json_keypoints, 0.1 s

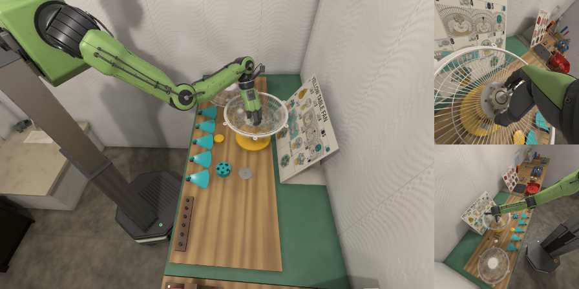R 470 -506 172, 11 8 -99, -59 -80 -13, 72, tips 15 3 124, 24 90 126, 6 91 125, -10 40 66. Base. Camera -152 -857 887, 44 42 -79, 62 -78 -7
{"arm": {"points": [457.2, -516.1, 290.6, 497.3, -469.7, 177.6, 442.9, -543.1, 165.7], "thumb": [14.8, 3.5, 124.2], "index": [23.6, 90.5, 125.5], "middle": [6.1, 90.8, 125.0], "ring": [-10.1, 40.0, 66.1]}, "base": [0.0, 0.0, 0.000]}

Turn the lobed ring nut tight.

{"arm": {"points": [481.6, -514.7, 283.0, 485.0, -451.8, 170.9, 466.8, -541.8, 158.2], "thumb": [15.1, 3.5, 124.1], "index": [24.1, 89.8, 125.0], "middle": [6.2, 90.7, 125.1], "ring": [-10.2, 40.0, 66.2]}}
